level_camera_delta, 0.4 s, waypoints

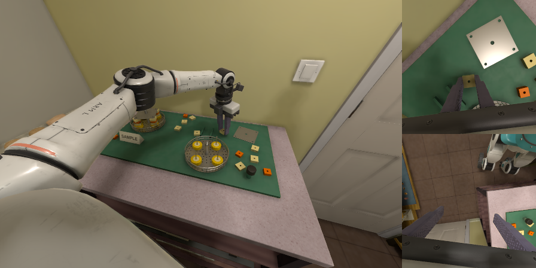R 428 169 39, 0 100 0, -85 0 52, 128. L 113 405 529, 11 99 10, 65 0 -76, 29. Base. Head 32 39. Camera 432, 0 63 78, 100 0 0

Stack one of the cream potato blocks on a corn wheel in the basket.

R500500500 L454426401499494500496 B500500500
